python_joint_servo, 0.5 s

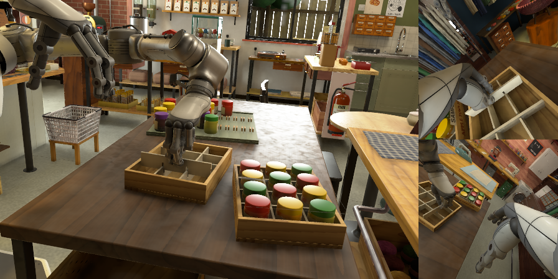R joints 75 73 -35 97 -104 94 -142, 616 -292 253, 0 0 -100, 100 0 0, 104, tips 9 -10 133, 25 112 135, 6 113 135, -11 113 131. L joints 93 21 -70 50 125 -69 -56, 737 -82 67, -1 -8 -100, 14 99 -8, 0, tips 17 -43 134, 26 -58 135, 6 -58 135, -11 -46 60. Torso joints 579. Base. Camera 938 -800 365, -17 93 -32, 98 20 6
right.servo_j([1.318, 1.270, -0.605, 1.700, -1.810, 1.644, -2.484])
right.gripper.move(0.104)
right.move_thumb(0.009, -0.010, 0.133)
right.move_index(0.025, 0.112, 0.135)
right.move_middle(0.006, 0.113, 0.135)
right.move_ring(-0.011, 0.113, 0.131)
left.servo_j([1.617, 0.372, -1.229, 0.869, 2.175, -1.204, -0.984])
left.gripper.move(0.000)
left.move_thumb(0.017, -0.043, 0.134)
left.move_index(0.026, -0.058, 0.135)
left.move_middle(0.006, -0.058, 0.135)
left.move_ring(-0.011, -0.046, 0.060)
torso.move(0.579)
base.move(0.000, 0.000, 0.000)

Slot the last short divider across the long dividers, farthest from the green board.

right.servo_j([1.317, 1.269, -0.606, 1.696, -1.811, 1.643, -2.486])
left.servo_j([1.586, 0.361, -1.228, 0.867, 2.157, -1.187, -0.999])
left.move_thumb(0.015, -0.063, 0.126)
left.move_index(0.023, -0.049, 0.131)
left.move_middle(0.006, -0.048, 0.130)
left.move_ring(-0.011, -0.046, 0.061)
